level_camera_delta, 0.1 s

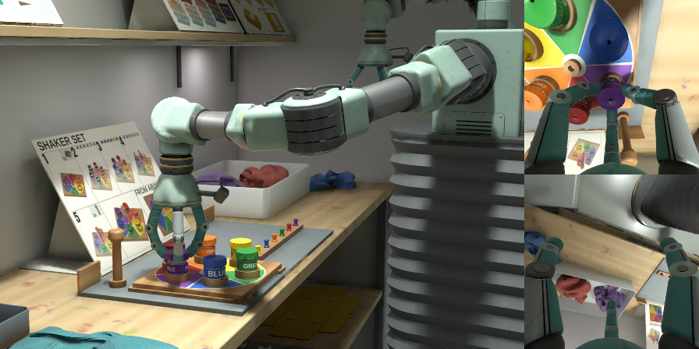R 303 141 2093, 0 100 0, -50 0 -87, 142, tips 0 -82 147, 71 41 147, -71 41 147. L -154 371 1363, 0 100 1, 13 1 -99, 34, tips 0 23 145, 22 -13 145, -23 -13 145. Base. Camera 447, 0 16 99, 100 0 0

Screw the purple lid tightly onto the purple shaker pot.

R499500500500500500500 L499506500499573499485t500477488i470517482m535517478 B500500500
